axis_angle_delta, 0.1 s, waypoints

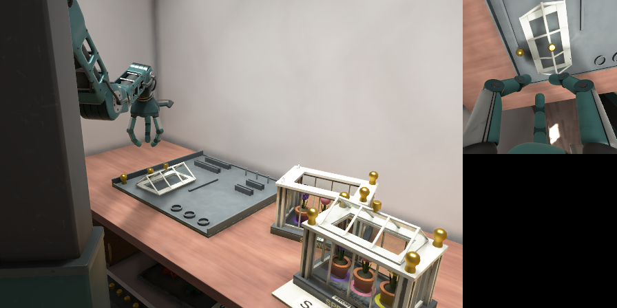R 600 -112 170, 0 1 -100, -100 2 0, 36, tips 0 -26 153, 23 13 152, -23 13 153. Base. Camera -649 -270 573, 94 -10 -34, -10 -100 2

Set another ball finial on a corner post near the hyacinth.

position: 0.9 6.5 -6.6; rotation: 0.01 -0.97 0.24 15.3; gripper: 3.6; thumb: 0.0 0.0 -0.1; index: -0.1 -0.1 0.0; middle: 0.1 -0.1 -0.1
base: 0.0 0.0 0.0
